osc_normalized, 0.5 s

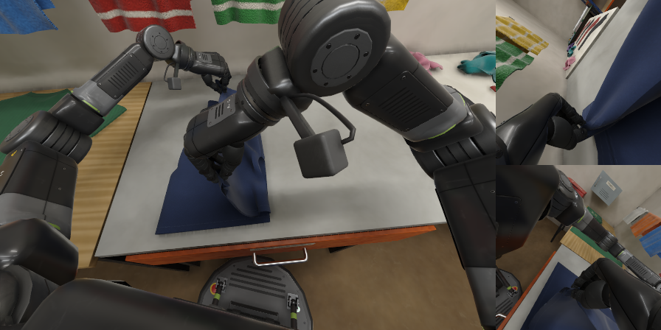R 280 98 371, -2 6 -100, -22 97 6, 0, tips 16 43 125, 21 55 127, 3 52 127, -13 47 122, -28 49 110. L 653 214 266, 35 -7 -94, -36 91 -20, 0, tips 16 -35 125, 21 -51 126, 2 -48 125, -13 -47 121, -27 -49 110. Base. Head 11 49. Camera 143 17 630, 53 13 -84, 20 -98 -3

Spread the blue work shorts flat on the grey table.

[-0.082, 0.242, -0.044, -0.149, -0.039, 0.043, 1.00, 0.000, 0.000, 0.000, 0.000, 0.000, 0.000, 0.000, 0.000, 0.000, 0.000, 0.000, 0.000, 0.000, 0.000, 0.000, -0.012, 0.056, -0.028, -0.208, -0.094, -0.145, 1.00, 0.000, 0.000, 0.000, 0.000, 0.000, 0.000, 0.000, 0.000, 0.000, 0.000, 0.000, 0.000, 0.000, 0.000, 0.000, 0.000, 0.000, 0.000, 0.000, 0.000]
